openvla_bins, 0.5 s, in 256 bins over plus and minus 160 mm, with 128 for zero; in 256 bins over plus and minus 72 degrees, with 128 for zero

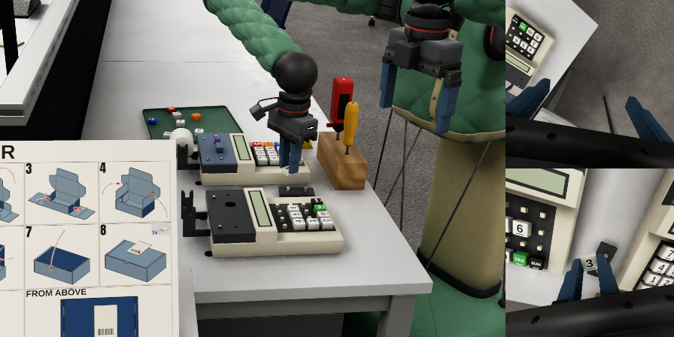R 79 -8 1467, -5 90 43, -61 -37 70, 21. L 249 -88 1049, -5 90 43, 55 38 -74, 110. Base. Camera 711, 5 -90 -43

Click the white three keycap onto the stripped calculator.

152 169 63 125 167 147 0 128 128 128 128 128 128 255 128 128 128
